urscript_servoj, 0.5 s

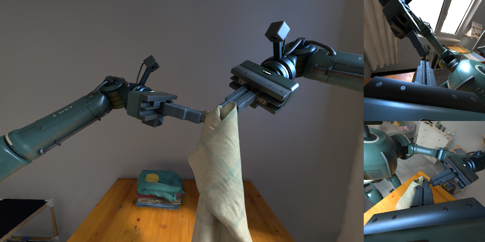R joints 132 39 -103 77 -5 86 -98, 393 -76 1234, -34 80 -49, 64 58 50, 2. L joints 101 28 -67 79 -21 72 -53, 405 -27 1223, -42 -88 -21, -90 43 0, 2. Torso joints 279. Base. Head 0 10. Camera 122 0 1264, 98 0 -18, 0 -100 0
servoj([2.3037, 0.6787, -1.7891, 1.3504, -0.0815, 1.5065, -1.7154]) # right
rq_move(251) # right
servoj([1.7642, 0.4815, -1.1608, 1.3768, -0.3691, 1.2589, -0.9229]) # left
rq_move(250) # left
set_torso([0.279])
set_base([0.000, 0.000, 0.0000])
set_head([-0.0017, 0.1762])

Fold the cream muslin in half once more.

rq_move(221) # right
servoj([1.7638, 0.4825, -1.1605, 1.3765, -0.3689, 1.2592, -0.9229]) # left
rq_move(248) # left
